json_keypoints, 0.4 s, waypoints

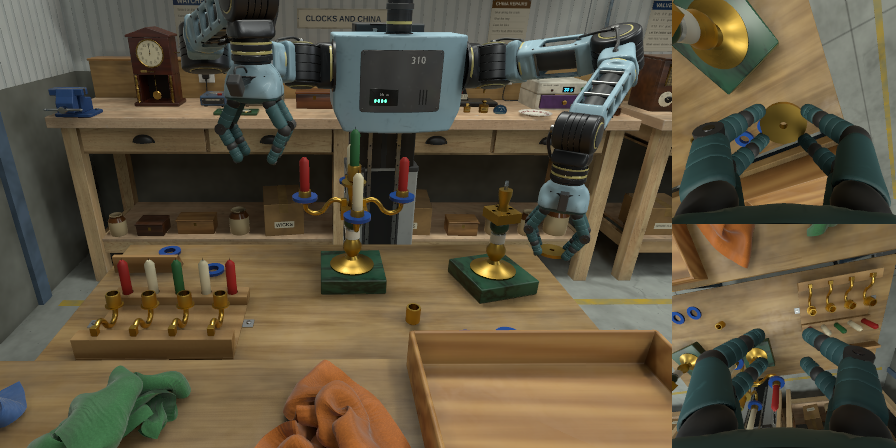R 534 -310 367, 0 0 -100, -21 -98 0, 38, tips 18 -27 131, 19 27 131, -19 27 131, -19 -26 131. L 499 232 162, 2 0 -100, 51 86 1, 35, tips 19 25 131, 19 -27 131, -19 -25 131, -19 24 131. Base. Camera 1268 -244 574, -91 7 -42, 8 100 1
{"right": {"points": [534.3, -309.7, 487.1, 540.1, -281.3, 367.1, 527.8, -337.9, 367.1], "thumb": [18.2, -27.3, 131.3], "index": [18.6, 26.9, 130.9], "middle": [-18.6, 26.6, 130.9], "ring": [-18.6, -26.5, 130.8]}, "left": {"points": [497.1, 232.7, 281.9, 513.2, 256.3, 162.1, 485.1, 208.5, 161.8], "thumb": [18.9, 24.7, 130.7], "index": [18.6, -26.9, 130.8], "middle": [-18.6, -24.5, 130.6], "ring": [-18.6, 24.1, 130.6]}, "base": [0.0, 0.0, 0.000]}

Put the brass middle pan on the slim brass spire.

{"right": {"points": [534.1, -309.7, 487.1, 540.1, -281.3, 367.1, 527.8, -338.0, 367.1], "index": [18.6, 27.6, 130.9], "middle": [-18.6, 26.4, 130.5], "ring": [-18.6, -26.6, 130.6]}, "left": {"points": [406.0, 189.1, 389.9, 413.1, 207.4, 269.8, 399.8, 169.1, 270.1], "thumb": [18.7, 18.1, 129.3], "index": [18.6, -15.2, 128.3], "middle": [-18.6, -14.2, 128.1], "ring": [-18.6, 13.2, 127.9]}}
